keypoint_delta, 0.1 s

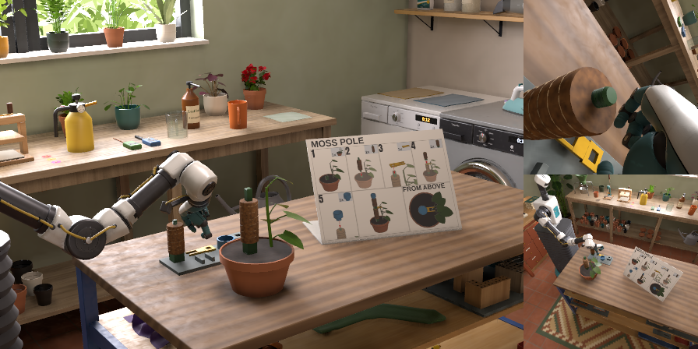R -181 722 1936, 28 94 19, -56 0 83, 25, tips 16 19 106, 16 74 107, 6 43 74, -10 40 66, -21 39 60. Base. Camera 1636, -1 28 96, 100 2 0

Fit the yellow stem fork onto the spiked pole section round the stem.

R503509501503500497498500505t500500500i500500500m500500500r500500500l501500499
